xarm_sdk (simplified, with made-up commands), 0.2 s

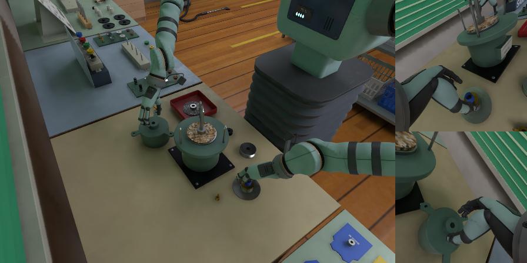R 549 -176 103, 0 0 -100, 90 43 -1, 52, tips 13 7 104, 20 72 106, 5 72 105. L 404 177 68, -11 -31 -95, -94 35 -1, 36, tips 13 -6 104, 12 -72 105, 6 -37 62. Base. Camera 761 421 686, -38 -57 -73, -84 54 2
right.set_servo_cartesian([549.3, -175.6, 102.6, -179.7, 0.1, 115.3])
right.set_gripper_position(546)
right.move_thumb(12.7, 7.5, 104.4)
right.move_index(19.6, 72.2, 105.7)
right.move_middle(5.3, 71.5, 105.1)
left.set_servo_cartesian([403.9, 177.3, 68.3, -179.6, -19.0, -110.4])
left.set_gripper_position(380)
left.move_thumb(12.7, -5.8, 104.2)
left.move_index(12.5, -72.3, 105.5)
left.move_middle(5.7, -36.7, 61.8)
base.move(0.0, 0.0, 0.0)

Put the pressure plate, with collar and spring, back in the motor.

right.set_servo_cartesian([549.4, -175.4, 102.6, -179.7, 0.1, 115.3])
right.set_gripper_position(547)
right.move_thumb(13.0, 7.1, 104.4)
right.move_index(19.5, 72.0, 105.7)
right.move_middle(5.4, 71.3, 105.1)
left.set_servo_cartesian([402.7, 175.6, 50.8, -179.6, -19.0, -110.4])
left.set_gripper_position(384)
left.move_thumb(12.9, -5.6, 104.2)
left.move_index(12.6, -72.2, 105.4)
left.move_middle(5.7, -36.9, 61.4)
base.move(0.1, 0.0, 0.0)
